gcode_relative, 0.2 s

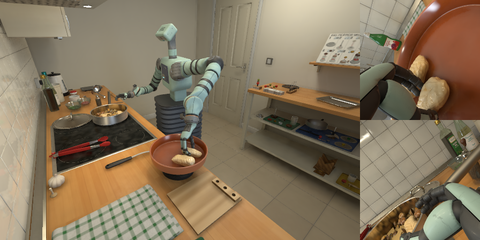R 445 -60 1003, 35 93 -10, 94 -35 0, 46, tips 13 10 104, 18 69 105, 3 69 105. L 205 763 998, -18 23 -95, -79 -61 0, 36, tips 12 -15 105, 18 -64 106, 3 -63 106. Base. Camera 460 1313 1437, -32 -84 -44, -93 36 -1

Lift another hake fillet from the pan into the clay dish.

T1 G91 G1 X0.0 Y0.0 Z0.0 A0.0 B0.0 C0.0 S46.1
T2 G91 G1 X0.0 Y0.0 Z0.0 A0.0 B0.0 C0.0 S44.2
T2 M100 (thumb) -0.1 0.9 -0.1
T2 M100 (index) 0.0 -1.0 -1.0
